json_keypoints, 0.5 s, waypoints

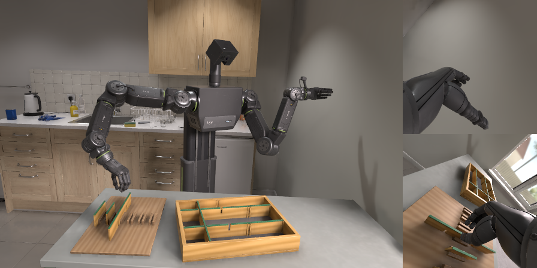R 319 -560 118, 3 -2 -100, 62 79 1, 17, tips 13 24 105, 18 54 105, 3 54 105, -11 55 102, -24 56 91. L 399 477 482, 77 63 3, 63 -77 0, 81, tips 13 10 103, 18 -89 104, 3 -90 105, -11 -90 102, -24 -88 86. Base. Camera 1294 -729 578, -86 45 -24, 46 89 3
{"right": {"points": [315.2, -558.0, 238.1, 307.7, -574.9, 118.1, 330.7, -545.5, 118.3], "thumb": [12.5, 24.1, 104.9], "index": [18.0, 53.7, 105.0], "middle": [3.2, 54.3, 105.2], "ring": [-10.7, 54.8, 102.3], "little": [-23.5, 55.8, 91.3]}, "left": {"points": [306.5, 401.2, 478.5, 431.2, 438.1, 481.8, 367.6, 516.0, 482.0], "thumb": [12.7, 10.4, 103.3], "index": [17.7, -89.0, 104.3], "middle": [3.4, -89.5, 105.2], "ring": [-10.5, -90.1, 102.1], "little": [-23.6, -87.9, 85.7]}, "base": [0.0, 0.0, 0.000]}

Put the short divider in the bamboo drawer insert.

{"right": {"points": [300.2, -574.4, 257.4, 311.3, -606.1, 140.6, 331.7, -574.7, 140.1], "index": [18.0, 53.6, 105.0], "middle": [3.2, 53.8, 105.3], "ring": [-10.7, 55.2, 102.8], "little": [-23.1, 55.3, 91.3]}, "left": {"points": [305.7, 400.2, 478.9, 430.4, 437.0, 482.4, 366.8, 515.0, 482.5]}}
